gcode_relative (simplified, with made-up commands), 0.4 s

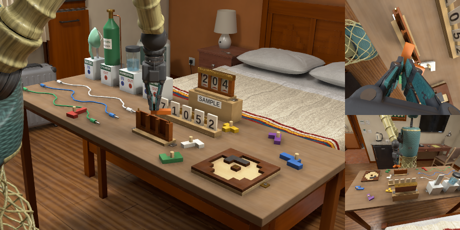R 595 -199 158, 0 1 -100, 85 -53 0, 8. Camera -189 -1414 665, 54 76 -36, 82 -57 1

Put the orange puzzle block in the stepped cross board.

G91 G1 X15.2 Y-96.6 Z-0.2 A0.4 B0.0 C12.3 S0.0
